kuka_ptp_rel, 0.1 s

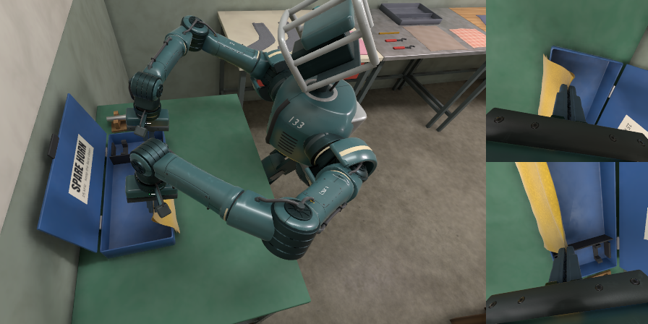R joints 114 23 -102 85 103 -86 -25, 525 -90 952, 17 -2 -99, 98 -9 17, 2. L joints 117 28 -109 83 -73 82 -44, 542 134 949, 15 -1 -99, 98 -10 15, 2. Torso joints 263. Base. Camera 476 481 1573, -27 -54 -80, -94 33 9

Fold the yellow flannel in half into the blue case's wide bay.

R: PTP_REL {A1 -1.47, A2 -1.01, A3 -0.87, A4 -2.53, A5 -1.28, A6 1.57, A7 -1.44}
R: GRIP(3.1)
L: PTP_REL {A1 -1.73, A2 -1.14, A3 -0.56, A4 -2.19, A5 -1.45, A6 -2.08, A7 -0.78}
L: GRIP(3.1)
